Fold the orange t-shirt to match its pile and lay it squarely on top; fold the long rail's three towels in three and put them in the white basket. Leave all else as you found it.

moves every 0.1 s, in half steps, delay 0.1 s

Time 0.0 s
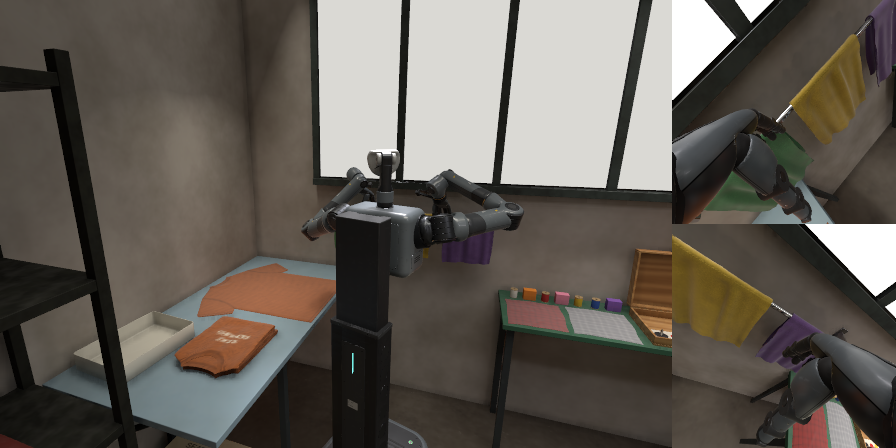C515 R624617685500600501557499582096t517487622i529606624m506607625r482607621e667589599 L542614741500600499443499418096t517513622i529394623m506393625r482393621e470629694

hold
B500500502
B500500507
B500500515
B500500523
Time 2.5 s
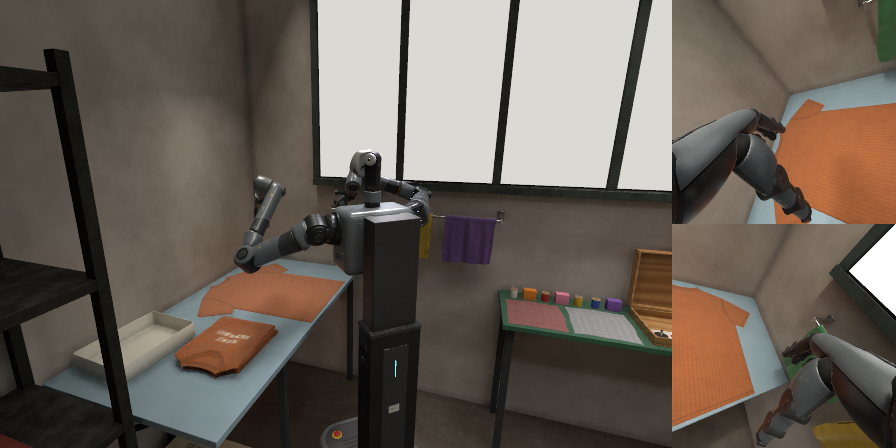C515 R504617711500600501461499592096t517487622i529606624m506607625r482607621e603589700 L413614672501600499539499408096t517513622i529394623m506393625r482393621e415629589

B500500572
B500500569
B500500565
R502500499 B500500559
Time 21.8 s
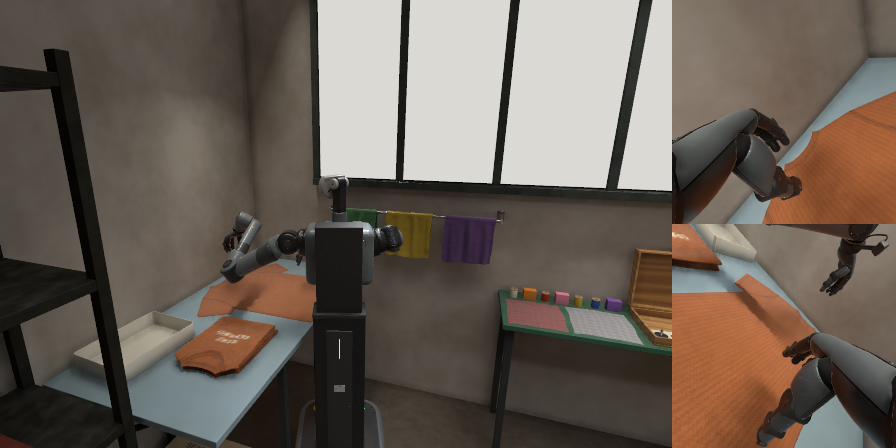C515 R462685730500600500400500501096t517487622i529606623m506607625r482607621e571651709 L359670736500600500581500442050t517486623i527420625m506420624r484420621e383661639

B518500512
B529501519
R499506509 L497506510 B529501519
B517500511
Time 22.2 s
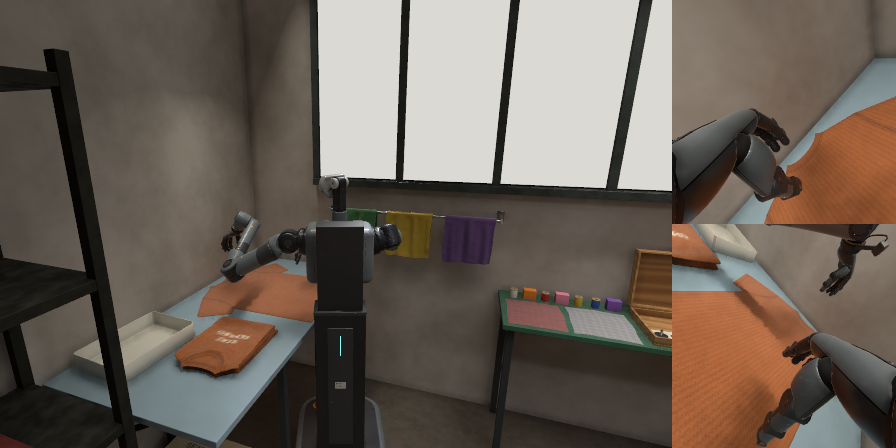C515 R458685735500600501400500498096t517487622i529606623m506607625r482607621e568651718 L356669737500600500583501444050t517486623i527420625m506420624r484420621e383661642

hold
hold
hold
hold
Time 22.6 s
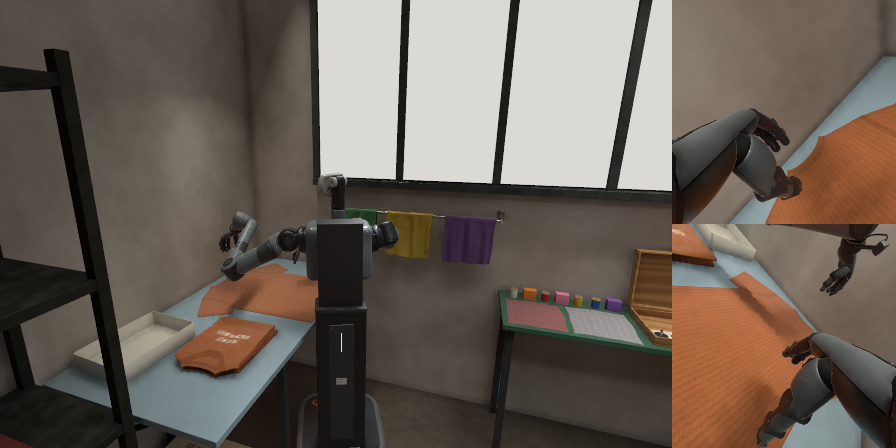C515 R456685740500600500400500496096t517487622i529606623m506607625r482607621e566651724 L353670739500600500584500446050t517486623i527420625m506420624r484420621e383661644

hold
hold
hold
hold
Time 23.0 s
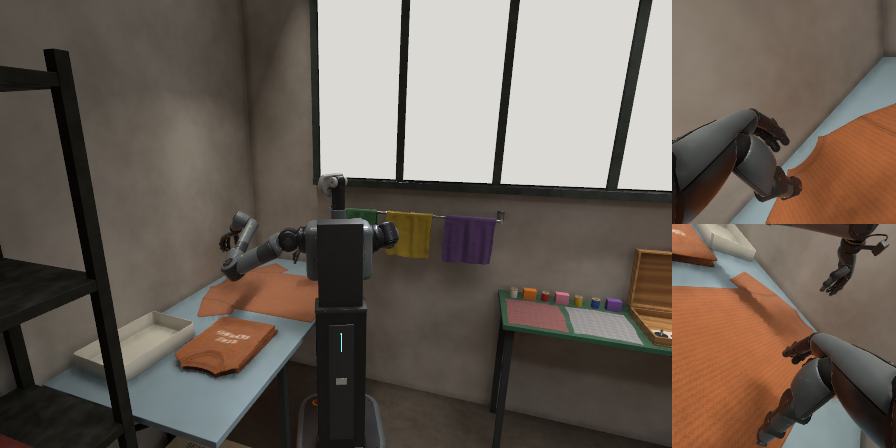C515 R456686740500600500400500496096t517487622i529606623m506607625r482607621e566651723 L353671740500600500584500446050t517486623i527420625m506420624r484420621e383661644

hold
R508504503t500501500i500499500m500499500r500499500 L508504516500502500500
R515506507500502500500t500505502i500497501m500498500r500496500 L518510531
R526506505500504500500t500502501i500499501r500498500 L527510543500504500500
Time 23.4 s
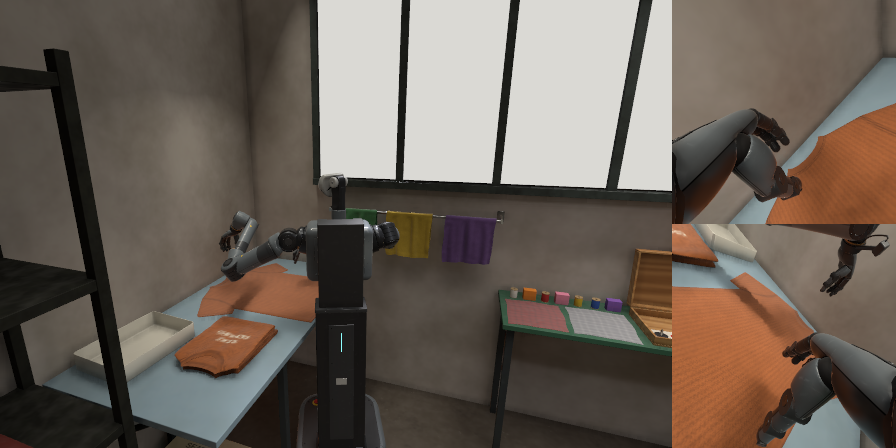C515 R456686739500600500400500496096t517488622i529606624m506607625r482607621e567651723 L354670740500600500584500445050t517486623i527420625m506420624r484420621e382661645

R532508505500506500500t500510502i500494501r500495500 L535512553500506500500t500499500r500501500
R537510507500506500500t500516503i499490503m500497501r500496500 L541516563500508500500i500501500m500501500
R538512509500506500500t500505500i500496500m500495500r500496500 L544518569500508500500i500501500m500500501
R538512509500506500500i500501499r500495500 L544520571502508499500t500495500i500502500m500501500r500501500
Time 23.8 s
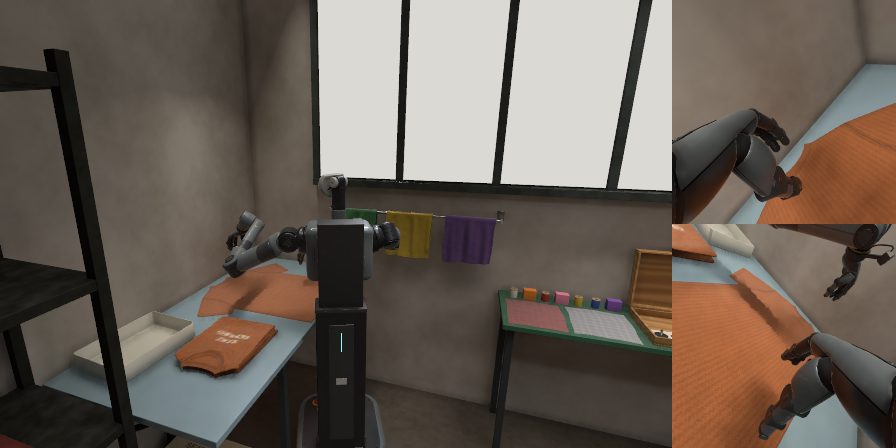C515 R463687741500600501400500500088t517496624i528597626m506605625r483601621e573652721 L361673752500600499581500442049t517486623i527420625m506420624r484420621e382660654

R540512508498506501500t500498499i500500498m500494500r500495500 L544520571502508499500t500499500i500501500m500501500r500501500
R541512508498508501500t500502499i500498498m500495500r500495500 L546520570500508500500t500496500i500502500
R540514508499508498500t500501499i500496498m500493500r500495500 L546520570502510499500t500501500i500501500r500501500
R540514508499508498500t500502500i500495499r500495500 L546522570502510499500m500501500
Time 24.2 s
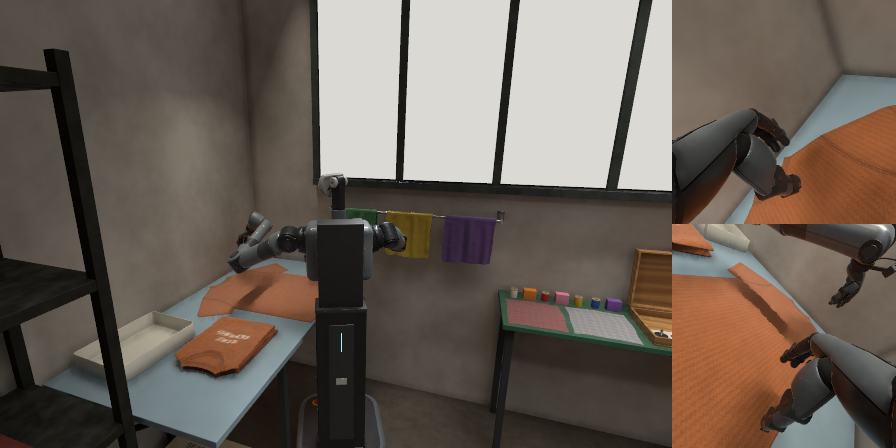C515 R473690743499600500400499506079t517500624i528593625m506597625r483595621e583654717 L373678770500600499577499436045t517483623i526422625m506421625r485421621e386660670

R540516508500508500500t500506500m500494500r501493500 L544524569500510500500t500501500r500501500
R540516508500508500500t500509500i500495500m500495500 L544524569503510501500m500502500r500501500
R540516510500508500500t500510500i499493500m500493500r501493500 L544526569503512501500t500499500i500501500m500502500r500502500
R540518510500510500500t500510500i499490500m500489500r501490500 L543530567502512499500t500496500i500503500m500501500
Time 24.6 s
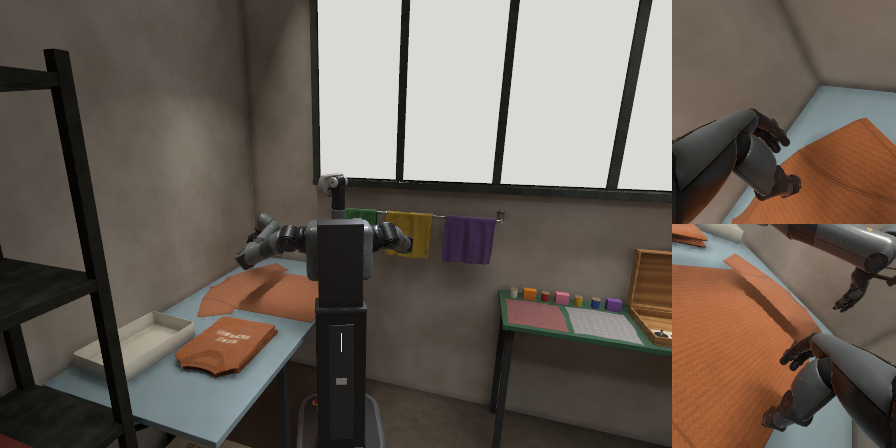C515 R482694745500600500401500513066t517506624i527587625m506590625r484588621e591655713 L383684785500600499572500430045t517484623i526423625m506422625r485422621e392661683

R538522511500512500500t500502500i500498500m500498500r500495500 L540534566502512499500t500499500i500501500m500501500
R537524512500510500500t500515498i499492499m500495499r500495500 L538540565502512499500
R537528514499506498500t500501500i500496500m500497500r500497500 L537546563502508499500
R539532513499506498500t500503500i500495500m500495500r500495500 L536550559502506499500
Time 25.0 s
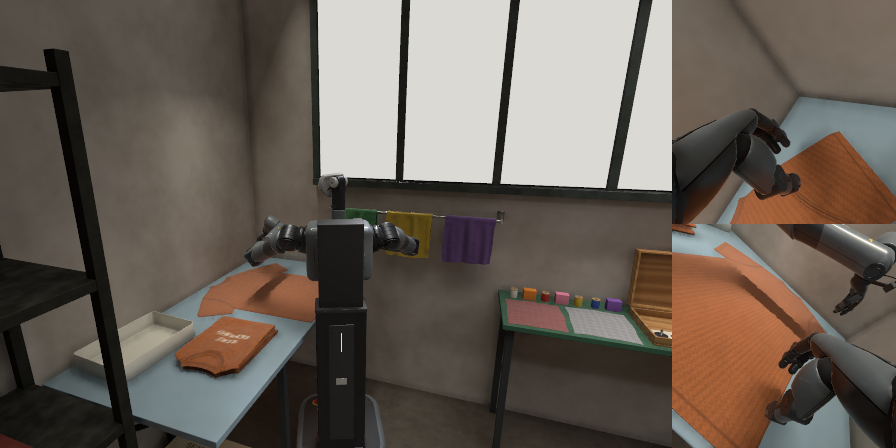C515 R489698747499600500402499519053t517514624i527581625m506584625r484581621e596656709 L390691798500600499566499425042t517482624i526424625m506424625r485423621e398661691

R537534512t500499500m500495500 L532554556
R532532511500504500500t500502500i500498500m500499500 L527554548501502502500
R525532510500504500500t501516497i499491498m500496499 L521552537501502502500
R515530507500504500500t499500500i500499500m500498500 L513548523502502499500
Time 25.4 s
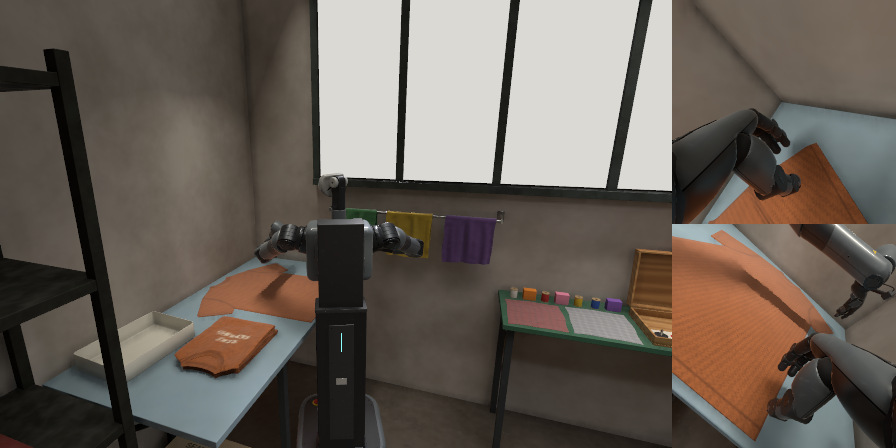C515 R497705750500600500403500523043t517517624i526576625m506578624r485576621e600657705 L398702811500600499563499423042t517483623i526424625m506424625r485423621e409661702

R508524503i500502500 L507540512502502499500
R503512501t499492501 L501524504
hold
hold
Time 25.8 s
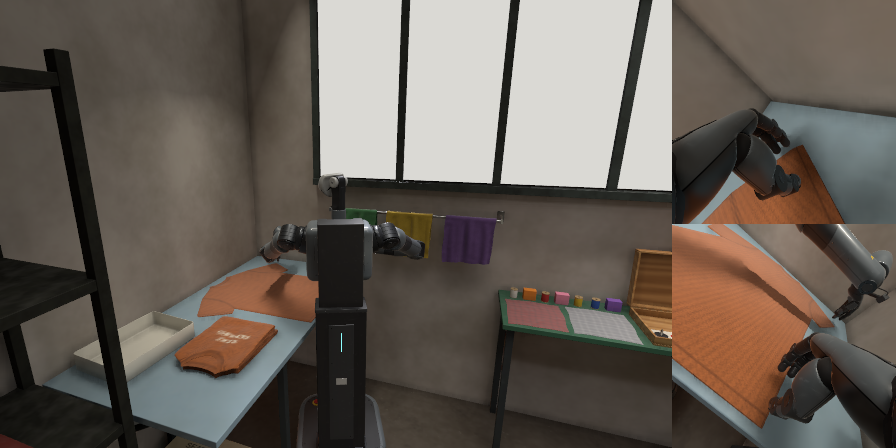C515 R500710751500600500403500525041t516519623i526575624m506576624r485576621e601659703 L400710815500600499562500422042t517483623i526424625m506424625r485423621e414662705

hold
R502510499 L500508500
R501518497 L501518502e500498500
R501522497 L503524501
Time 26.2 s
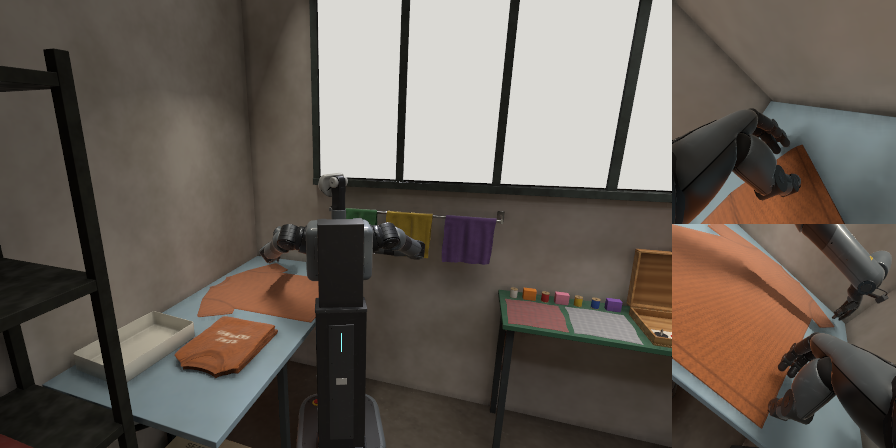C515 R500711751500600500403500525042t516517623i526576624m506576624r485576621e601659703 L400711814500600500562500422042t517483623i526424625m506424625r485423621e414662704

R503522497502502499500 L500522500502500499500
R503522497 L504522500
R502520495 L503518501
R501512497 L500512500
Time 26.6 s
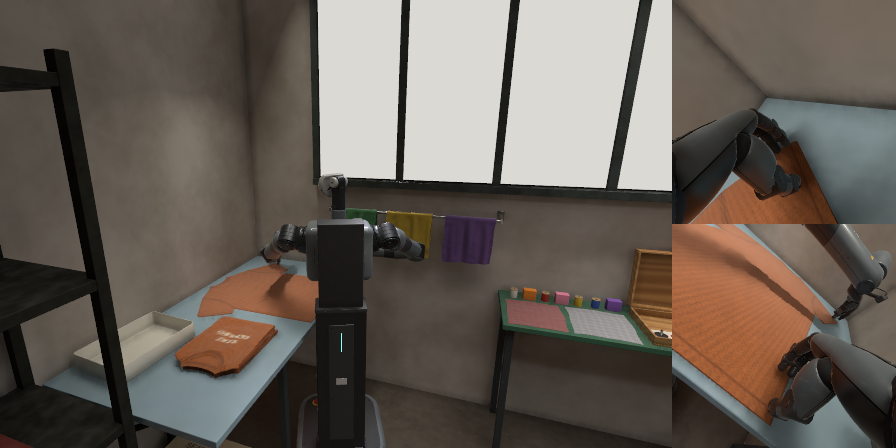C515 R500716751500600500403500526042t516517623i526576624m506576624r485576621e601661702 L400716815500600500562500422042t517483623i526424625m506424625r485423621e414662704

hold
R500500500 L502500499
hold
hold
hold
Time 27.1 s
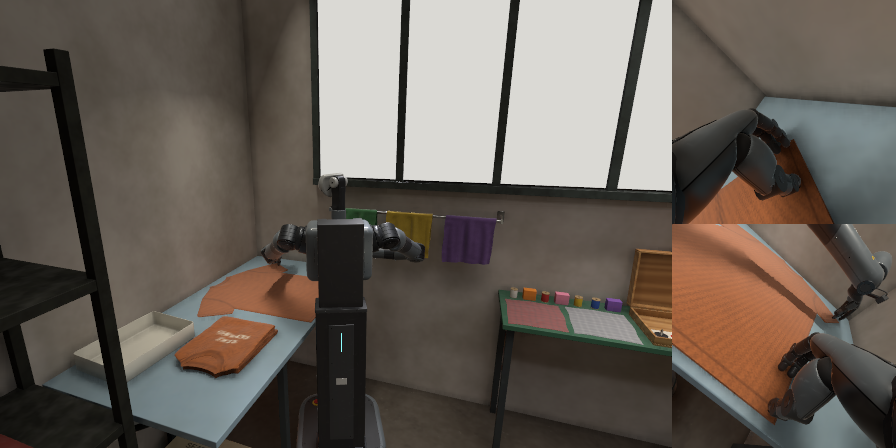C515 R500718750500600500403500526042t516517623i526576624m506576624r485576621e601662701 L401718815500600500562500422042t517483623i526424625m506424625r485423621e415663705

R500502500 L500502500
R500504500 L500504500
R500506500 L500506500
R500506500 L500506500
R500508500 L500506500
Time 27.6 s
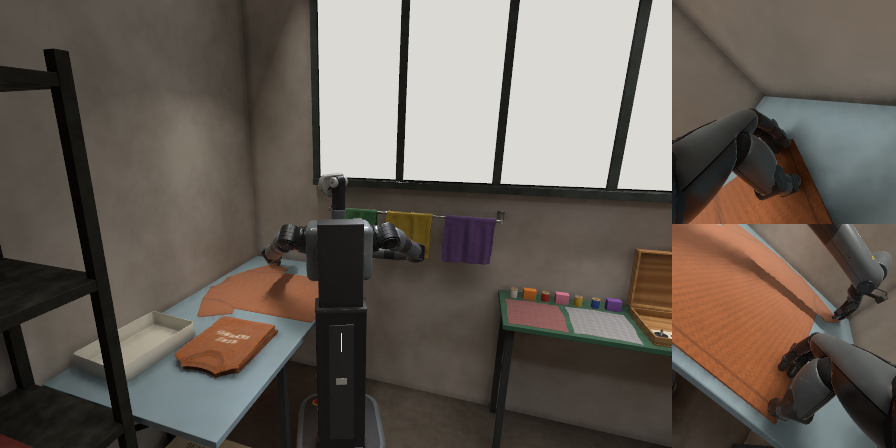C515 R500718750500600500403500526042t516517623i526576624m506576624r485576621e601662701 L401719815500600500562500422042t517483623i526424625m506424625r485423621e415663705

L500506500
L500508500
Rt501501500 L498508501
L498508501
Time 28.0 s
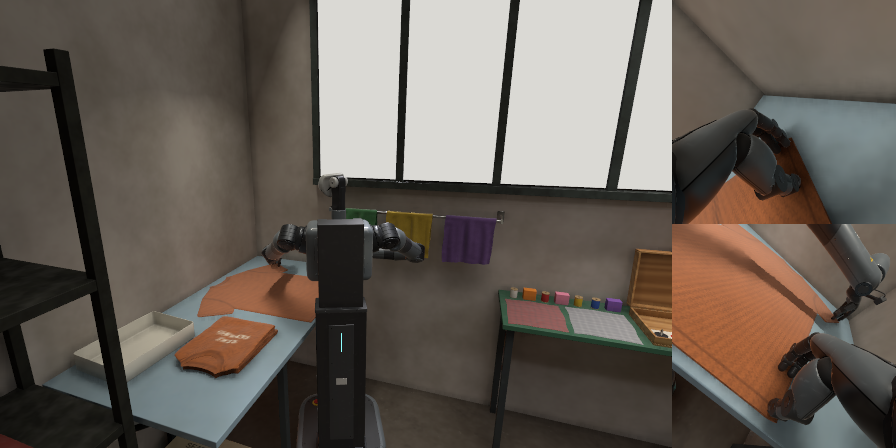C515 R500718750500600501403500526042t517517623i526575624m506576624r485576621e601662701 L401720815500600500562500422042t517483623i526424625m506424625r485423621e416663705

R502506499i500501501 L500508500
L500510500
R500508500 Lt499500500
hold
hold
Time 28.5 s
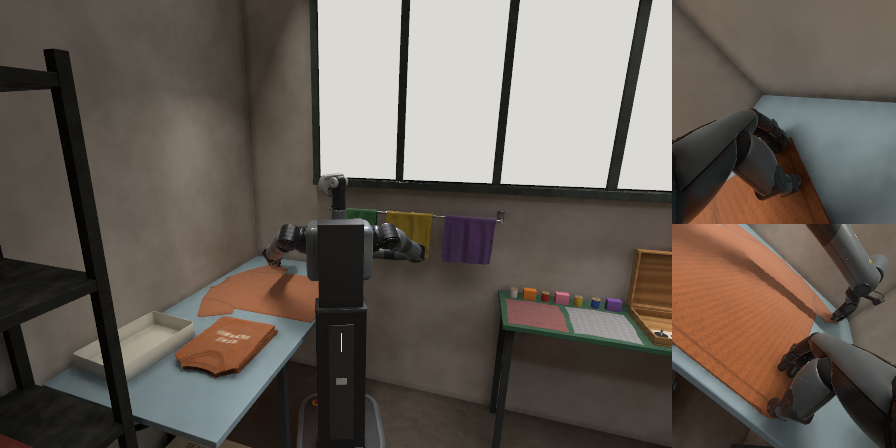C515 R500718750500600501403500526042t517517623i526575625m506576624r485576621e601662701 L401720815500600501562500422042t517483623i526424625m506424625r485423621e416663705

hold
hold
Lm500499500
hold
Rt499501501i500502500
hold
Lt501501501
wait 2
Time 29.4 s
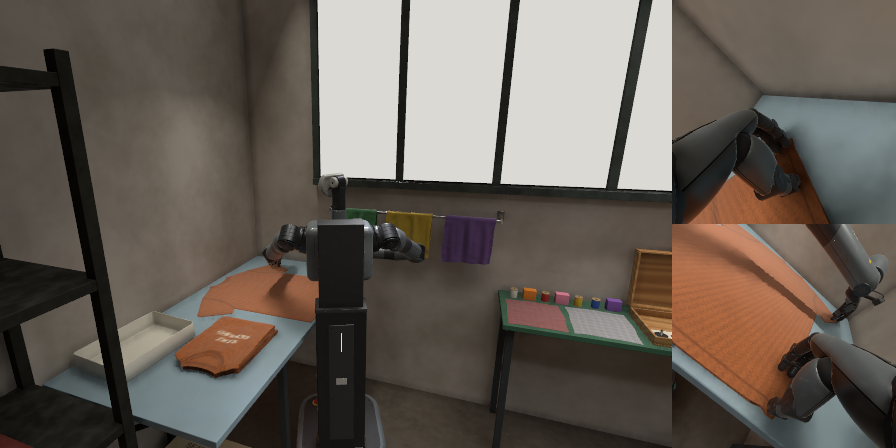C515 R500718750500600501403500526042t517518624i526576625m506576624r485576621e601662701 L401720815500600501562500422042t517482624i526424625m506423624r485424621e416663705

Rt499500499 L498510501
R501508502
hold
Rt500502500i500498500m500498500r500498500 Lt500498500i500502500m500502500r500502500
Rt501505500i500497500m500499500r501494500 Lt500495499m500501500r501506500
Rt501515497i499492498m500496499 Lt501484497i499508499m500504499
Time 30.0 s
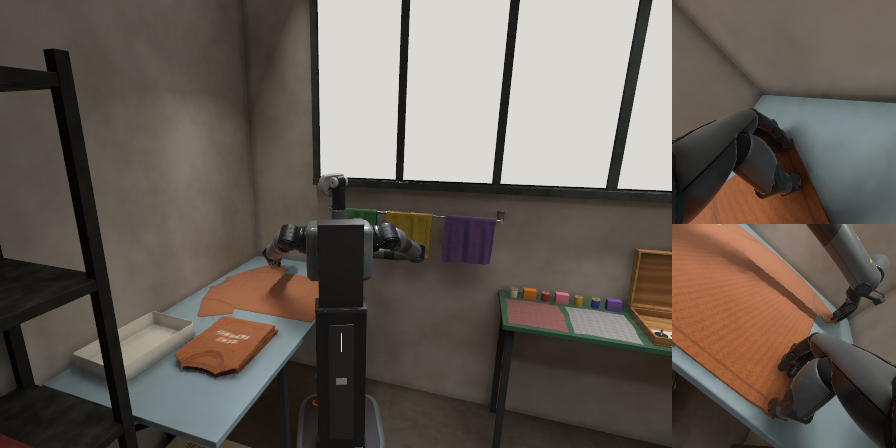C515 R500718750500600501403500525041t516518623i526576625m506576624r485575621e601662701 L401720815501600500562500422041t517482624i526425625m506424624r485424621e416663705

Rt502525494i499486497m500493498 Lt502474493i499513497m500507498
Rt502526492i499484496m500492498r500497500 Lt503473492i499515496m500508498r500503500
Rt502521493i499486497m500492499r500496500 Lt502479493i499513497m500508499r500504500
R502506499t501508498i499492499r500495500 L500506500t501493498i500506499r500505500
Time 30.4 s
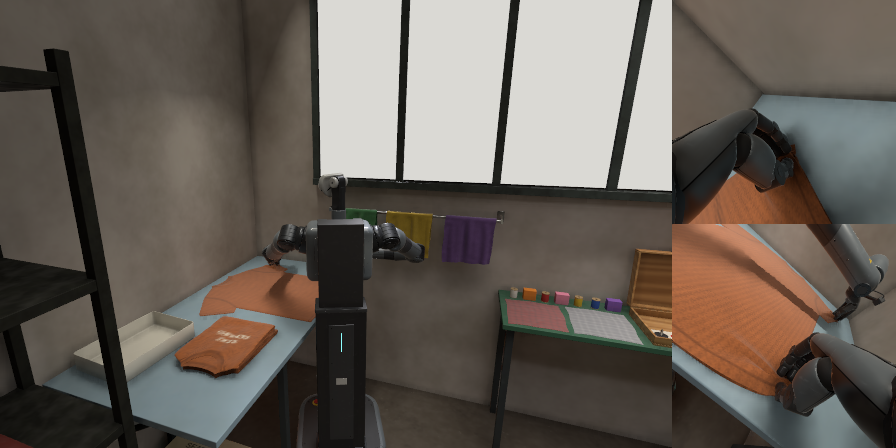C515 R500719750500600500403500526007t518542618i525563622m506568622r485569621e601662701 L401721815500600501562500422005t519457618i525439621m506432622r485430621e416663705

Rt500498502i500497500m500497501r500495500 L499506498t499503503i500501501r500505500
R502506499t500494503i500498501r500495500 L499508498t499507503i500499501m500501501r500505500
Rt499493503i500499501r500496500 Lt499508504i500498502r500504500
R502508499t499493503i500500501r500496500 L500510500t499507503m500500502r500504500
